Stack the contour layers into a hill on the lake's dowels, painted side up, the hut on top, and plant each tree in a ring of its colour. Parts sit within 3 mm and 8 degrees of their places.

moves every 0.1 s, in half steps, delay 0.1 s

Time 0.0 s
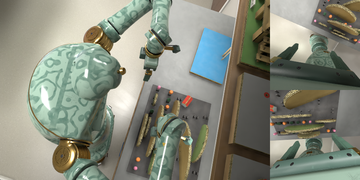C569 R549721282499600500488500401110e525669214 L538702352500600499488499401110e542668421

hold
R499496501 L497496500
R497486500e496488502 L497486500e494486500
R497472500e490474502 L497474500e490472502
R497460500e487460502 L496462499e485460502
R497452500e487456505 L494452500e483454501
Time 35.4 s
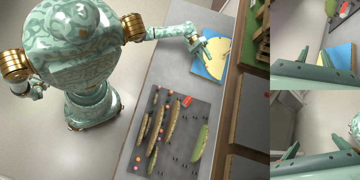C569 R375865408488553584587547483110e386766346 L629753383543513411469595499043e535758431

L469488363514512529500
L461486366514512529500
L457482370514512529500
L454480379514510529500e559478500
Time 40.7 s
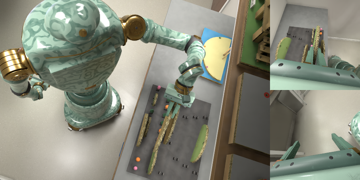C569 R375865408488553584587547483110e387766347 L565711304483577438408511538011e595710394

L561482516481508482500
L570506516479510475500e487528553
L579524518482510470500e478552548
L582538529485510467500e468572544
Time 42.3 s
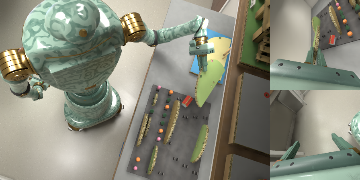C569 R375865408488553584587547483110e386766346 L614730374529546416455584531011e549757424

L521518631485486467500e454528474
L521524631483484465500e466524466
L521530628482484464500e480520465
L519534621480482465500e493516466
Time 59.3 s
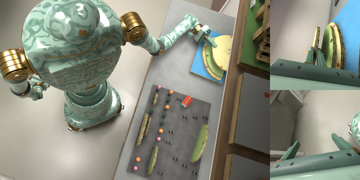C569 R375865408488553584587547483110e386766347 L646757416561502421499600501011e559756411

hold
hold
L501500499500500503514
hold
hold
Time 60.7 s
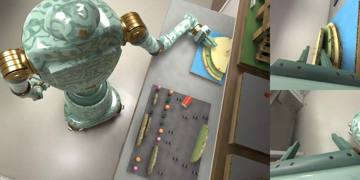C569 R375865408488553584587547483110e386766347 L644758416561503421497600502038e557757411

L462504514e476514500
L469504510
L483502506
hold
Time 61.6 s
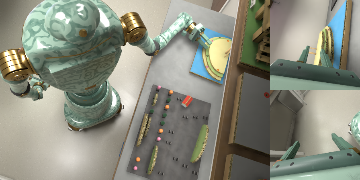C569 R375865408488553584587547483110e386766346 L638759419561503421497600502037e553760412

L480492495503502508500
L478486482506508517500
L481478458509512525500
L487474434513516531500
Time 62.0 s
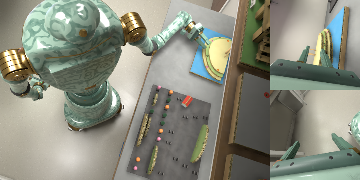C569 R375865408488553584587547483110e386766346 L634757417558511419489599506037e549761414

L493474407516518539500e498496511
L498474384517520543500e513490512
L500476370519518545500e523484513
L499480366520516543500e536480514
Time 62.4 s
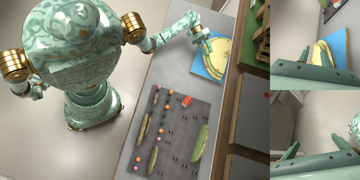C569 R375865408488553584587547483110e386766347 L633751393539538416460589522037e550759416

L496482366520512543500e546474512
L493484366520510540500e556466508
L488482366520508537500e561460502
L482484369520506537500e568454494
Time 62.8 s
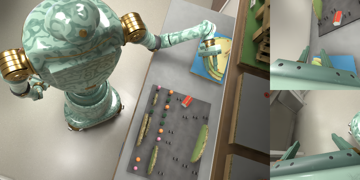C569 R375865408488553584587547483110e386766347 L631748365519559422439569538037e561753418

L476486369520504537500e573448486
L472486368521502536500e577442476
L467486371521498533500e575438466
L460486376521496533500e570438456
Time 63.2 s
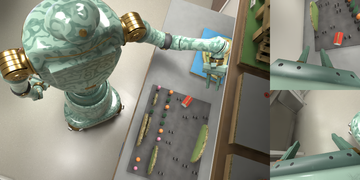C569 R375865408488553584587547483110e386766347 L627746341503572431426548547037e576741413

L454488384520494532500e562440445
L452488393518490530500e550446437
L451488397520488529500e539454425
L448490400521488527500e529462413
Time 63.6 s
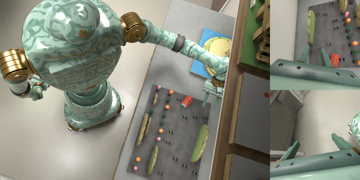C569 R375865408488553584587547483110e386766346 L617744317490581443415523548037e587730400

L451490411518490522500e518472413
L459490427516490518500
L471492446512492514500
L480494465506494508500
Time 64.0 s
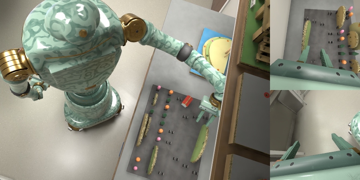C569 R375865408488553584587547483110e386766346 L607743300481586453410503543037e589725384

L489496482504498504500
L495496493
hold
hold
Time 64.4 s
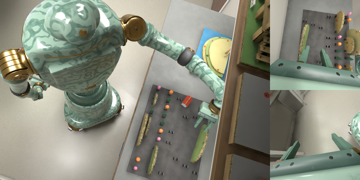C569 R375865408488553584587547483110e386766346 L605742296480587455409500541037e589724381

hold
B502500500
B508502499
B515504499
B522506498
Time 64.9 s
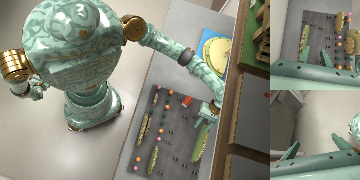C569 R377865406489553584587546482110e388766344 L606742294480587455409500541037e591724378

B526506498
L500500500 B526506498
B522506499
B516505499
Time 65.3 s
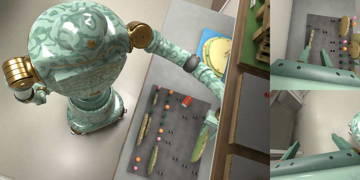C569 R383865398489553584587547482110e394766336 L612742285479587456409500542037e598724369

B509502499
hold
hold
hold
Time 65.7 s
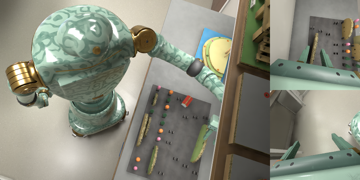C569 R385865396489553584587547482110e396766334 L614742282479587456409500542037e599724367

hold
hold
hold
hold
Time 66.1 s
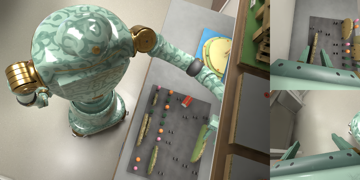C569 R385865396489553584587547482110e396766334 L614742282479587455409500542037e599724367

hold
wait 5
L500506500500498500500
L500516500499496501497
L499528501
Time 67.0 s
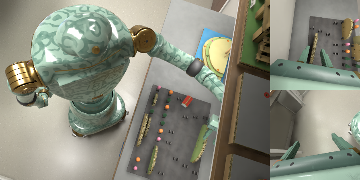C569 R385865396489553584587547482110e396766334 L614743282480587455409500541037e599725368

L501538501499498499491
L500544500
L500544500500500500500
L500534500
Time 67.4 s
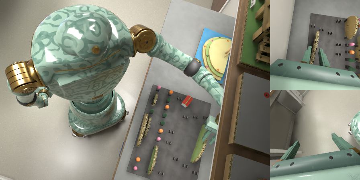C569 R385865396489553584587547482110e396766334 L614751283480587454408500540025e597730369

L500522500
L500510500
L500504500
hold
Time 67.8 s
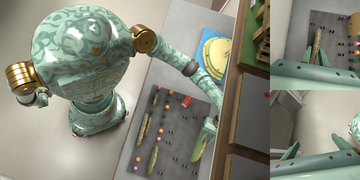C569 R385865396489553584587547482110e396766334 L614756283480587454409500540025e596731369

L500500500500500500484
hold
hold
hold
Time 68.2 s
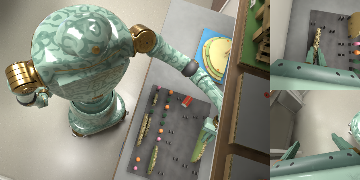C569 R385865396489553584587547482110e396766334 L614756283480587455409500540011e596731369

L499498501500500500497
L499498501500500500507
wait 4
L500488500
L500476500
L499458501499500501500
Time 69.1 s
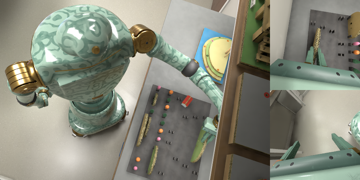C569 R385865396489553584587547482110e396766334 L614753283480587455409500540011e597730369

L499446504496500504500
L498444514492498514500e510482509
L497454524490496526500
L499464534487492537500
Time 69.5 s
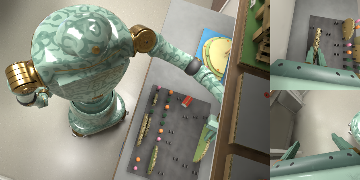C569 R385865396489553584587547482110e396766335 L614744284475583451408495539011e599726372

L499470540486488544500
L500476544485486549500
L502484545484484550500
L505492542485480549500e485526552
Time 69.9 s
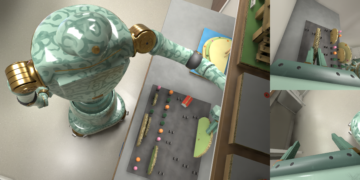C569 R385865396489553584587547482110e396766335 L614738293456566440410469532011e599727382

L506500541485478549500
L507506542485476546500
L510508545483472542500
L513512550483468539500
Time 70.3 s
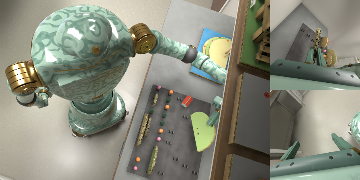C569 R385865396489553584587547482110e395766334 L616739301449542425421443522011e593735394

L517514559485464537500
L517516567487458532500
L516516577490454529500
L513512583494452524500
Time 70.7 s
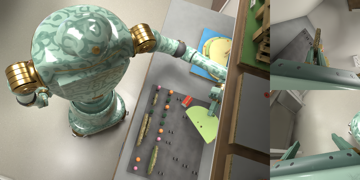C569 R385865396489553584587547482110e395766334 L619742314466523409433426507011e579746408

L515508587495452520500e405540556
L519502586493450513500
L525498583492448509500
L531494578490446505500
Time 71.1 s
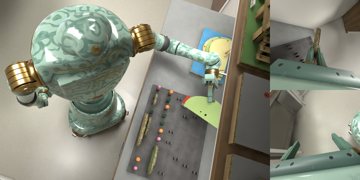C569 R385865396489553584587547482110e396766335 L624743335503516401445418485011e559753418

L536492576487446499500
L537492575487448496500
L536494576487448493500
L532496581487446491500e426536459
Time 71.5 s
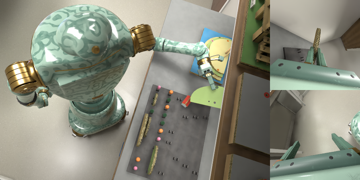C569 R385865396489553584587547482110e396766335 L631742349536508407451417473011e542759417

L526496581490448488500e430534449
L520496570490454488500
L515498557491462489500
L510500539494474492500
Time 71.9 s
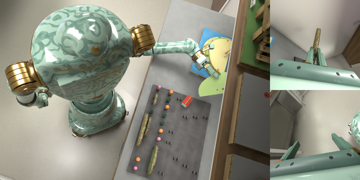C569 R385865396489553584587547482110e396766334 L636741365566498425455419463011e530765407

L505500521496484496500
L502500510497492497500
L500500503
hold
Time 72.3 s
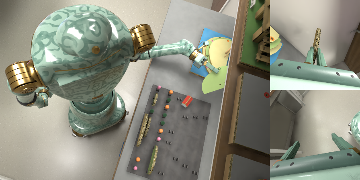C569 R385865396489553584587547482110e396766334 L637741369574494433457419460011e527766404

hold
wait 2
L501498499
hold
L500498500
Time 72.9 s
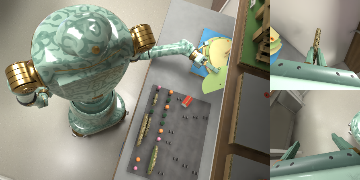C569 R385865396489553584587547482110e396766334 L637741369574494433457419460011e528766404

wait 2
B500499501
B499493511
B498483528
L496496499 B496472545
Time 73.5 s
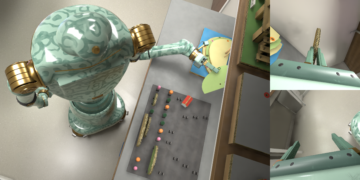C569 R383865394487553584587547484110e394766331 L636741372575494434458419459011e524766405

B496466555
B496466555
B497472546
B498483528
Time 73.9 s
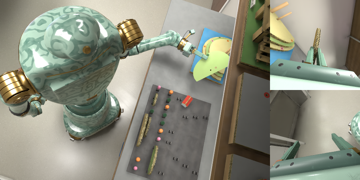C569 R368865376475553581588546497110e388766316 L620740393584494446464419453011e505766409

hold
hold
hold
hold
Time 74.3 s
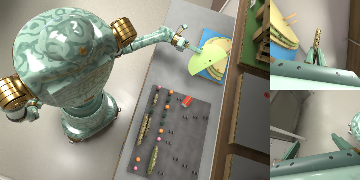C569 R365865372472553580588547500110e388766314 L617741397586494449466419452011e503766409

hold
L503498506497496500500
L507498510493492502500
L512496519486486506500
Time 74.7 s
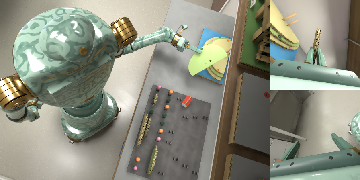C569 R365865372472553580588547500110e388766314 L617741398587493451467418453011e503766408

L518496530481478509500
L526496543473470508500
L529498551468464508500e519514447
L528500556464462510500e527514435
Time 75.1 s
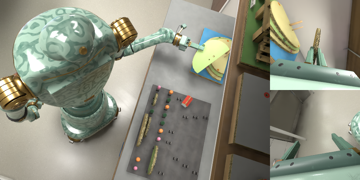C569 R365865372472553580588547500110e388766314 L622740404594492467479410461011e505768402

L525500558464462510500e537512425
L522502559464462510500e548506416
L519504556464464510500e556502410
L513506548468468508500e555496414
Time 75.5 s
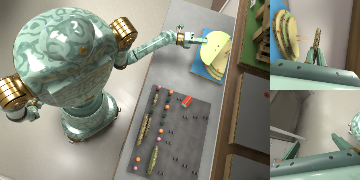C569 R365865372472553580588547500110e388766314 L627740416600494495493402482011e514770386

L507506537472472507500
L502504527480480504500
L501504514489488503500
L499502507
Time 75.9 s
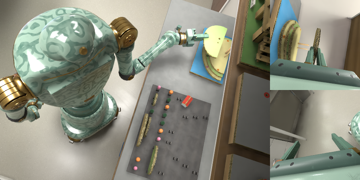C569 R365865372472553580588547500110e388766314 L629741423599499514499400499011e521768374

hold
hold
L500500500
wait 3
L508498497
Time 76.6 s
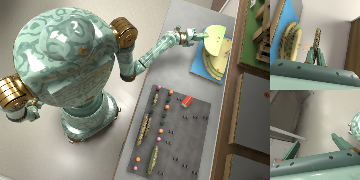C569 R365865372472553580588547500110e388766314 L629741423599500514500400499011e522768374

L520498494
L536500487500498500500
L549500482
L556500478
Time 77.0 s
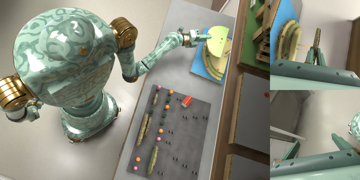C569 R365865372472553580588547500110e388766314 L636741420599500515500400499011e527766372

L559502478500498503500
L557504479
L552506480
L538508486501498501500
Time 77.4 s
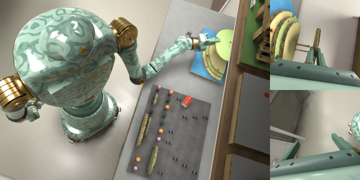C569 R365865372472553580588547500110e388766314 L649743415599501516501400499011e536763368

L524508492
L510510495
L503512497
L500516500
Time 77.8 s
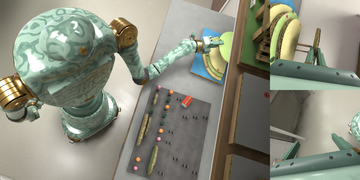C569 R365865372472553580588547500110e388766314 L651745414599501517502400498011e538762368

L500516500
L499516501
L500520503
L501522501
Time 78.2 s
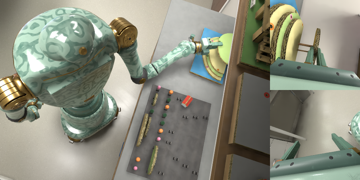C569 R365865372472553580588547500110e388766314 L651748414599501516501400498012e536763370

L501522501
L501528501
L501536501
L501534499
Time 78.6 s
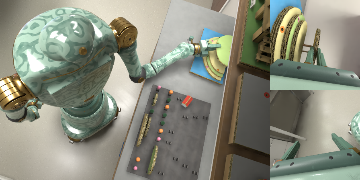C569 R365865372472553580588547500110e388766314 L651754414599501517501400498012e534765373

L501526499
L500514500
hold
L501504501
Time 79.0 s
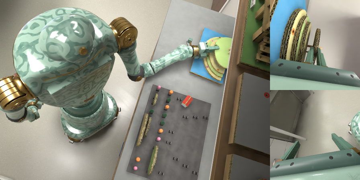C569 R365865372472553580588547500110e388766314 L651757414599501517501400498012e532765374

hold
L501504501499502501510
L501504501499502501509
hold
L500502503500500500500
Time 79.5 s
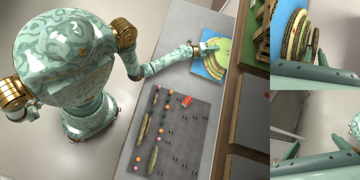C569 R365865372472553580589547500110e388766314 L651757414599501516502400498021e532766375

hold
L493502507
L485504511
L468508517
L499498504
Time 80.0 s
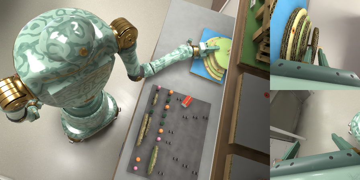C569 R365865372472553580588547500110e388766314 L651757414599501516502400499021e532766374

hold
hold
hold
hold
R500498500 L500498503
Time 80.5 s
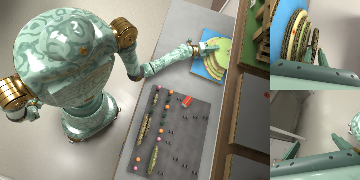C569 R365865372472553580588547500110e388766314 L650757414599502516502400498021e532766374

R500494500e500492500 L501500501e495494509
R500484497e500484503 Le491486516
R501474499e500474503 Le487476523
R500470500e496468502 Le485472525
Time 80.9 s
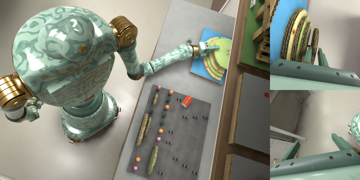C569 R365862372472553580588547500110e387763314 L651757414599501516502400498021e531763377

R499472501e496470502 L500498500e487474526
R499476501e496476502 Le489478520
R499484501e497484500
Re500494500
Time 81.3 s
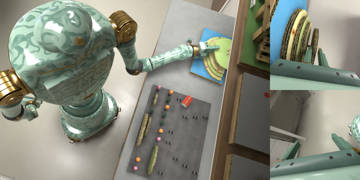C569 R365857372472553580588547500110e386758314 L651757414599501517502400498021e529758381

hold
hold
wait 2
L490498502
L480500506
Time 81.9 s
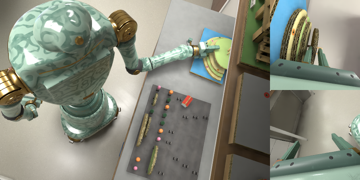C569 R365857372472553580588547500110e387758314 L650757414599502516502400498021e528759381

L468502511
L461504516
L465504514
L475502509
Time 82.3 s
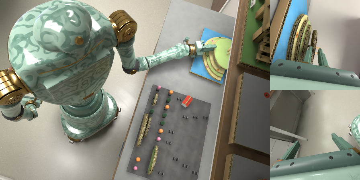C569 R365857372472553580588547500110e387758314 L644758417599502517502400498020e522760383

hold
L496500502
hold
L500500500
hold
